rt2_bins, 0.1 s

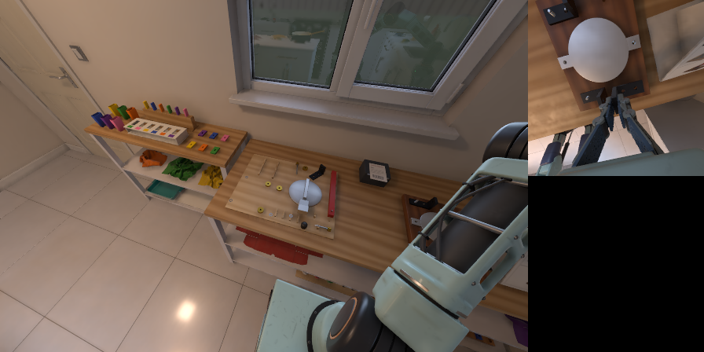R 420 -444 142, 1 0 -100, -3 -100 0, 9. Base. Camera -6 161 730, 62 22 -75, 33 -94 0

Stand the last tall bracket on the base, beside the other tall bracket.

0 128 128 124 127 129 128 255 128 128 128
